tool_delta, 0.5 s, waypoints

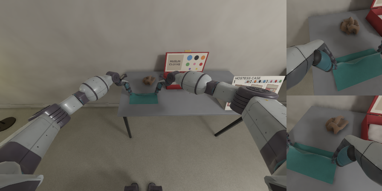R 128 681 652, -43 84 -34, 0 37 93, 0, tips 21 51 154, 24 68 156, 9 56 79. L -125 683 656, 45 83 -33, 1 -38 -93, 0, tips 20 -46 155, 25 -63 155, 9 -56 78. Base. Head 0 48. Camera 733, 0 74 67, 100 0 0

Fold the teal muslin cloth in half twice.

R498506504506500503500t501514495i502485495m500500500 L498494504494500497500t502481494i502514495m500500500 B500500500 E500500
